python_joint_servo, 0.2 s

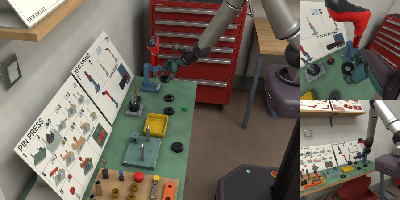R joints 4 40 -8 115 28 -19 32, 583 -114 137, 41 23 -88, 50 -87 0, 29, tips 15 16 124, 15 75 125, 6 45 63, -10 42 57, -22 41 51. Torso joints 722. Camera 468 1112 895, 12 -80 -59, -99 -15 0
arm.servo_j([0.061, 0.694, -0.148, 2.000, 0.488, -0.338, 0.553])
arm.gripper.move(0.029)
arm.move_thumb(0.015, 0.016, 0.124)
arm.move_index(0.015, 0.075, 0.125)
arm.move_middle(0.006, 0.045, 0.063)
arm.move_ring(-0.010, 0.042, 0.057)
arm.move_little(-0.022, 0.041, 0.051)
torso.move(0.722)

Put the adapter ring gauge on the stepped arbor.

arm.servo_j([-0.242, 0.706, -0.382, 1.893, 0.771, -0.178, 0.445])
arm.gripper.move(0.013)
arm.move_thumb(0.016, 0.031, 0.122)
arm.move_index(0.017, 0.061, 0.123)
arm.move_ring(-0.011, 0.042, 0.056)
arm.move_little(-0.022, 0.042, 0.050)
